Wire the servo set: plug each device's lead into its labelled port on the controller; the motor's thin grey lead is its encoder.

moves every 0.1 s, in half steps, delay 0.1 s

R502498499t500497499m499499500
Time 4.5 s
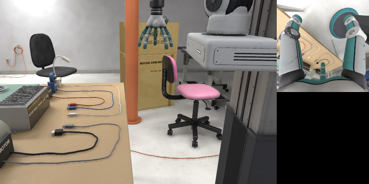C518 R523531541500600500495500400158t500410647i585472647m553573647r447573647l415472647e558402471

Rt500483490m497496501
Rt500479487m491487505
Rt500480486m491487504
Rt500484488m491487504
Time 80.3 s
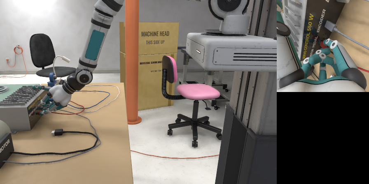C518 R395597474424565495557564449087t500381627i515495650m487483593r491512649l512504624e490467464

R496498500
R495498499
R495496499
R495496499
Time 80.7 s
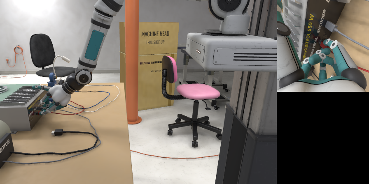C518 R395597474424565495557564449087t500381627i516495650m487483593r491512649l512504624e490467464

hold
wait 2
Ri504499500r496505501
Ri506498500
Ri506498500r496505500
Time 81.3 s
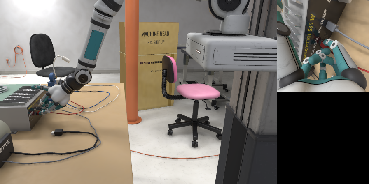C518 R394596474424565495557564449088t500381627i517495650m487483593r491513650l512504624e490467463

R500500500r497504500
Ri501499499r498503499
Ri501500498
Rr499501499
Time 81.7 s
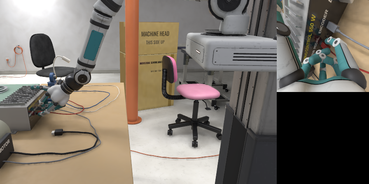C518 R393597473424564495557564449092t500381627i521493649m487483593r487518649l512504624e490467463

Ri500500498r500500498
R503498501
hold
Rr500500499
hold
R504498500
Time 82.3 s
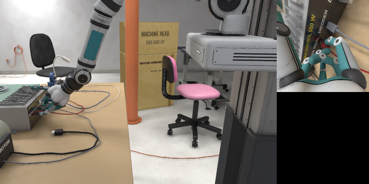C518 R394597474424564495557564449092t500381627i521493647m487483593r487518647l512504624e490467463

R515498502
R526500505497500499500
R527506507496500500500
R521508504496500500500
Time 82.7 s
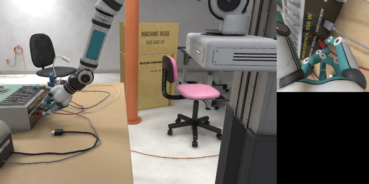C518 R398597474424564494557563448092t500381627i521493647m487483593r487518647l512504624e490466465

R513508502496500500500
hold
hold
hold
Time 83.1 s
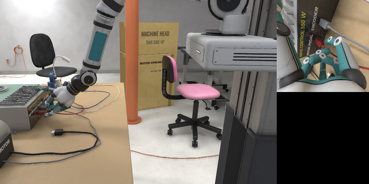C518 R399598474424564493557562446092t500381627i521493647m487483593r487518647l512504624e490467466

hold
Ri494502500r504495500
hold
Ri494502500r504495500
Ri494502499r504495500
hold
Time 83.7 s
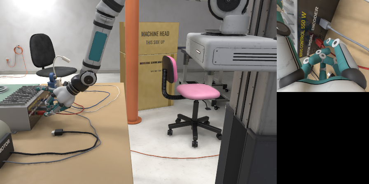C518 R399598474424564493557562447088t500381627i515495647m487483593r491513647l512504624e490467466

hold
hold
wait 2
R498496501
R494496501
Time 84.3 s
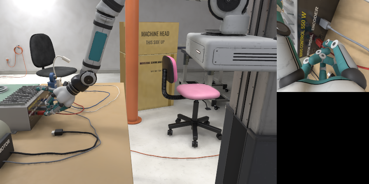C518 R399598474424564493557562447085t500381627i512496646m487483593r493510647l512504624e490467466

R490494499
R487490498
R483486499i499499500
R479486501r498498500
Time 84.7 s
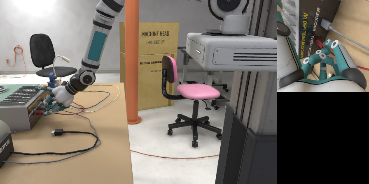C518 R397597474424565493558562446086t500381627i513498647m487483593r495512647l512504624e490466465

R477488500
R474490500i498497500r496496500
R476492498
Rr497497500
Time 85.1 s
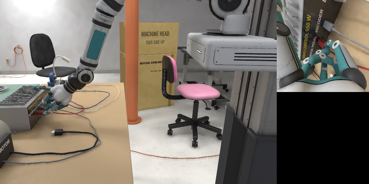C518 R396597474425565493558561446088t500381627i515501647m487483593r497515647l512504624e490467465

hold
hold
R498496501
R511500503
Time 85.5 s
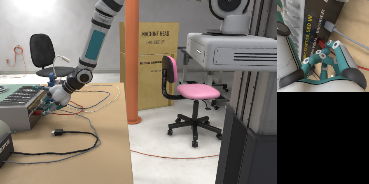C518 R395597474425565493558561446088t500381627i515502647m487483593r497517647l512504624e490467465

R521506504
R527508502i498498500r500498500
R522504501i499499500r500499500
R510500501
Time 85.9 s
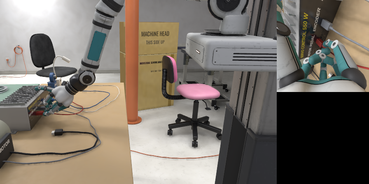C518 R399598474424564493557562447087t500381627i512497647m487483593r495513647l512504624e490466466

hold
hold
Ri506498500r494504500
hold
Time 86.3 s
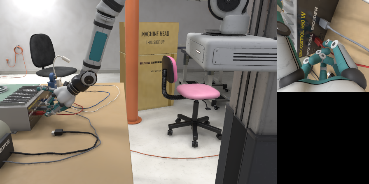C518 R399598474424564493557562447087t500381627i513496647m487483593r494513647l512504624e490467466

Ri506498500r494504500
Ri506498500r495505500
Ri506498500r496505500
Ri506498500r496505500
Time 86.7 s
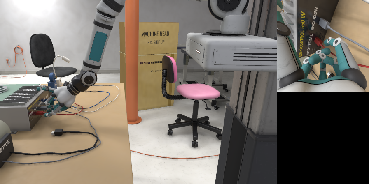C518 R399598474424564493557562447092t500381627i520494647m487483593r487518647l512504624e490467466

Ri506498499r496505499
Ri507498500r496505500
Ri506498500r497504500
hold
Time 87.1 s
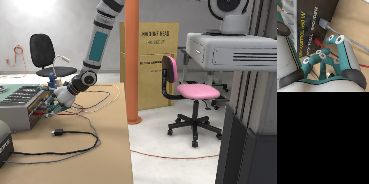C518 R399598474424564493557562447097t500381627i527491646m487483593r483524647l512504624e490467466

hold
R507484500
R515468498
R529456489500498500500
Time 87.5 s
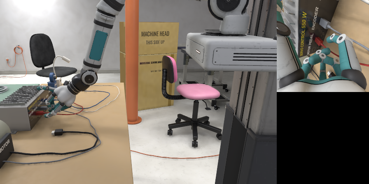C518 R401595474424564493557562447098t500381627i529491647m487483593r482525647l512504624e491463466

R545458475500496500500
R563472454500494500500
R575488438500494500500
R579500430499494498500
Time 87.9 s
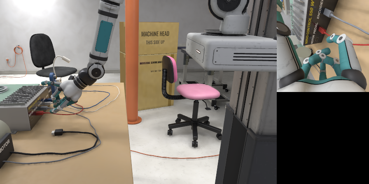C518 R413590465424564490559562449098t500381627i529491647m487483593r482525647l512504624e493453462

R578506429
R570516438500496500500
R560526449500494500500
R545532463
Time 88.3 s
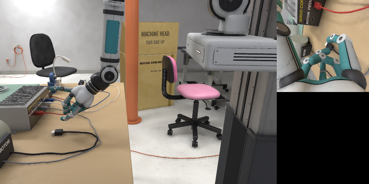C518 R428593452425565488561562451098t500381627i529491647m487483593r482525647l512504624e492452456

R532532476
R521524485498498501500
R514514492
R508506498
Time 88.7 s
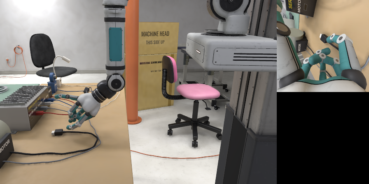C518 R432598448425564487562562451098t500381627i529491647m487483593r482525647l512504624e490457455

hold
hold
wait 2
R491502501
R478510499
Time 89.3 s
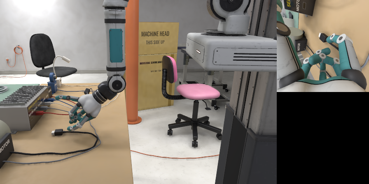C518 R432599448425564486562562451098t500381627i529491647m487483593r482525647l512504624e490457455

R468520498
R461524498
R464524499
R473520498
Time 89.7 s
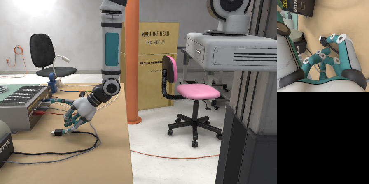C518 R425603447425564486562562451098t500381627i529491647m487483593r482525647l512504624e488463453

R486514497
R495506499
hold
hold
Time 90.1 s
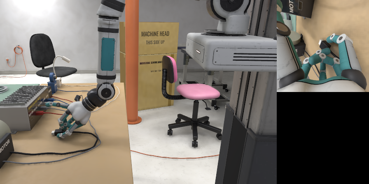C518 R422606447425564486562562451098t500381627i529491647m487483593r482525647l512504624e488466453

R501498502
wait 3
Ri494502501r504495501
hold
Ri494502501r504495501
Ri494502501r504494501
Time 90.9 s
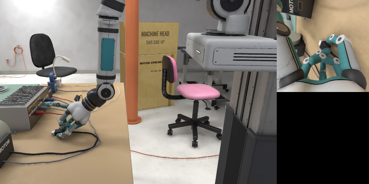C518 R422606447425564486562562451095t500381627i525492648m487483593r485521648l512504624e488466453

Ri494502500r504494500
Ri494502500r504494500
Ri493502499r505493498
Ri494502500r505493498
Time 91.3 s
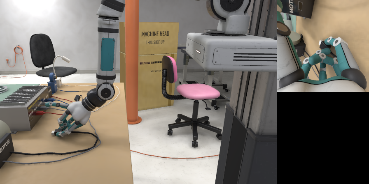C518 R422606447425564486562562451091t500381627i520493649m487483593r488516649l512504624e488466453

Ri494502500r506492497
Ri493503499
Ri492505497
Rr506495497
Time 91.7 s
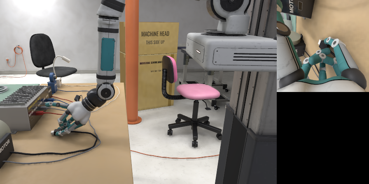C518 R422606447425564487562562451089t500381627i519492651m487483593r488514649l512504624e488466453

hold
R501490502500502500500
R498478504
R487464510503502501500
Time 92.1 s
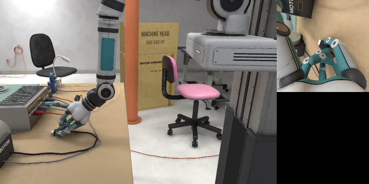C518 R421605447425564487561562451090t500381627i519493651m487483593r488514650l512504624e488464452

R476460522503504501500
R458464539502506499500
R442474552502508499500
R438482552503508501500
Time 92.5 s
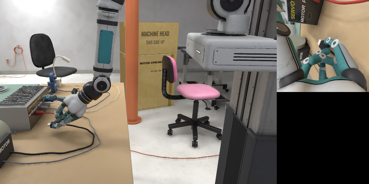C518 R414598453424565491560562450090t500381627i519493651m487483593r488514650l512504624e490459455

R443492542503506501500
R453496526502504499500
R462498514502504499500
R475500506
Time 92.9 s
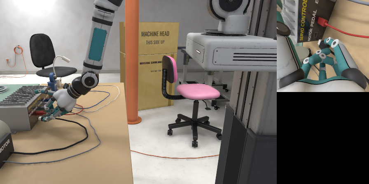C518 R402597461424565495558563448090t500381627i519493651m487483593r488514650l512504624e489462456

R487502501
hold
hold
hold
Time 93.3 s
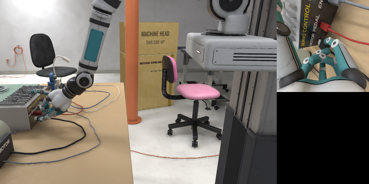C518 R400597461424565496558563448090t500381627i519493651m487483593r488514650l512504624e489463456

hold
hold
R493496500503502498500
R485496498507504493500
R485496498
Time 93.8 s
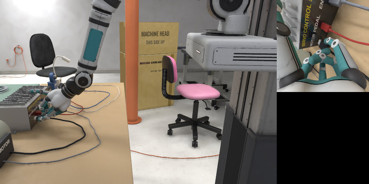C518 R398597461426567498558563449090t500381627i519493651m487483593r488514650l512504624e488463455

R490498499
R496498500
R498498501
R498496501
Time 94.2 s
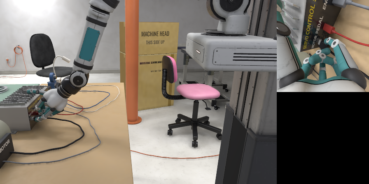C518 R396597460426568499559563449090t500381627i519493651m487483593r488514650l512504624e488464454

R498496501
R496496500
R496496500
R496496500
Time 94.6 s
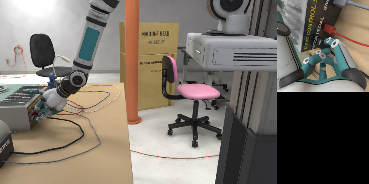C518 R396597460427568499559563449090t500381627i520494651m487483593r489515650l512504624e488464454

R496496500
R496496500
R493496500
hold
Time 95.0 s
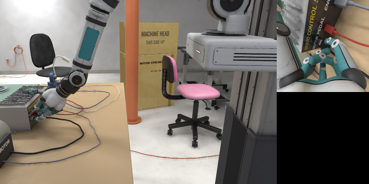C518 R395597460427568499559563449090t500381627i520494651m487483593r489516650l512504624e488464454

hold
R496498500
hold
hold
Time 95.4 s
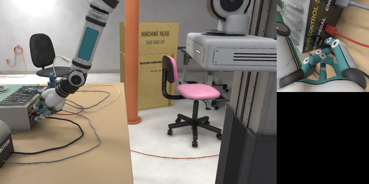C518 R394597460427568499559563449090t500381627i520495651m487483593r489516650l512504624e488464454

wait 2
Ri506498500r496505500
hold
Ri506497500r496505500
Ri506497500r496505500
Ri506497499r496505499
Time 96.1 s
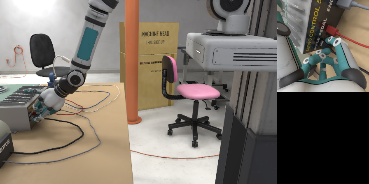C518 R394597460426568499559563449094t500381627i526492651m487483593r486520650l512504624e488464454

Ri506498499r496505499
hold
Ri504498499r499501498
Ri505498499
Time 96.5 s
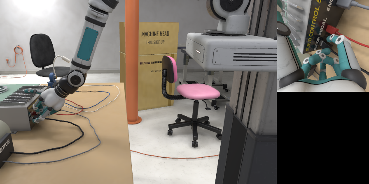C518 R394597460426568499559563449098t500381627i530491649m487483593r482525649l512504624e488464453

Ri506497499
Ri505497499
Ri502498498
R504498502i499499498
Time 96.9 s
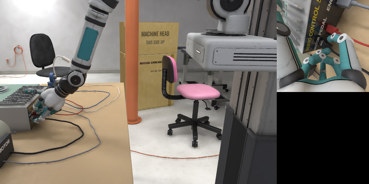C518 R394597460426568499559563449097t500381627i532490647m487483593r483524647l512504624e488464453

R518500506497498502500i496500499
R530502507493498504500i493502500
R531504509490498506500i496502501
R525508506490496506500i499501501
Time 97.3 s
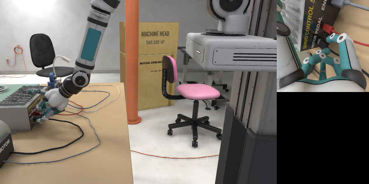C518 R398597461425566496558562447097t500381627i527490646m487483593r482524647l512504624e489464456

Ri502500501
R505502501i502500500
hold
hold
hold
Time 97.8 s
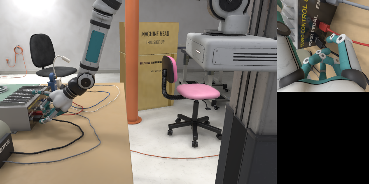C518 R400598461424565493557562446097t500381627i529491647m487483593r482524647l512504624e489465458

Ri494502501r504495501
hold
Ri494502501r504495501
Ri494502501r504494501
Ri494502500r504494500
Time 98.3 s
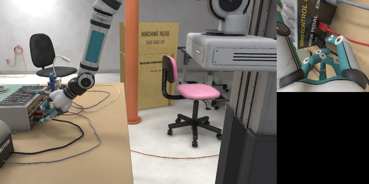C518 R400598461424565493558562446093t500381627i524492648m487483593r486520648l512504624e489465458

Ri494502500r504494500
Ri493502499r505492498
Ri492503499r504494498
hold
